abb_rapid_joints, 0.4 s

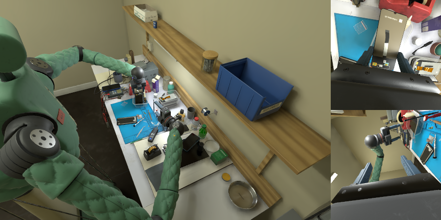R joints 37 36 -55 108 -49 44 12, 638 65 246, -16 99 0, 0 0 -100, 81. L joints 51 65 -67 120 -122 98 136, 628 404 143, 4 28 -96, 99 -10 1, 67. Torso joints 759. Camera 319 -713 1043, 32 65 -70, 90 -43 1
T_ROB_R: MoveAbsJ [36.8,36.0,-55.3,108.3,-48.8,44.3,12.3], vmax, fine, tool0;
T_ROB_R: g_MoveTo 81.0;
T_ROB_L: MoveAbsJ [50.6,64.9,-67.0,119.9,-122.1,97.7,136.0], vmax, fine, tool0;
T_ROB_L: g_MoveTo 66.8;
Set_torso [758.6];

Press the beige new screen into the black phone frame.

T_ROB_R: MoveAbsJ [37.9,34.5,-56.9,108.1,-50.4,42.6,13.9], vmax, fine, tool0;
T_ROB_L: MoveAbsJ [48.4,72.2,-62.6,128.3,-122.2,81.9,131.6], vmax, fine, tool0;
T_ROB_L: g_MoveTo 56.8;
